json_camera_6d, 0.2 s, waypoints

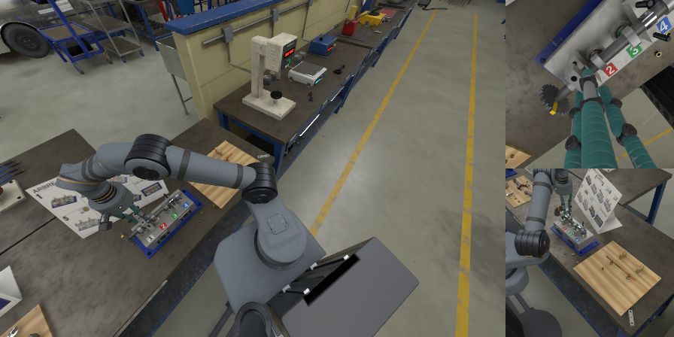R -463 197 690, -1 59 81, 61 -64 47, 27. Base. Camera 848, 0 -58 -81
{"arm": {"position": [-0.463, 0.197, 0.690], "rotation": [-0.789, -0.501, 0.355, 0.614, -0.638, 0.465], "gripper": 0.027}, "base": [0.000, 0.000, 0.000]}

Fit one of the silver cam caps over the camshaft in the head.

{"arm": {"position": [-0.462, 0.211, 0.709], "rotation": [-0.789, -0.500, 0.357, 0.614, -0.645, 0.455], "gripper": 0.017}, "base": [0.000, 0.000, 0.000]}
